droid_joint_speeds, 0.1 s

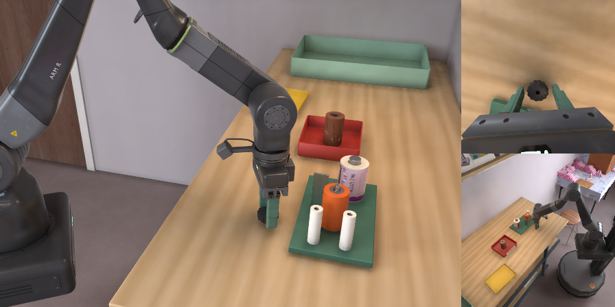R joints 9 44 84 0 52 0, 558 -150 802, 0 0 -100, 17 99 0, 57. Torso joints 362. Base. Camera 253 -861 1372, 26 83 -49, 95 -30 0

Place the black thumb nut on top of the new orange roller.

[0.00, 0.01, 0.01, 0.00, -0.02, 0.00, 0.48, 0.000, 0.000, 0.000, 0.00]
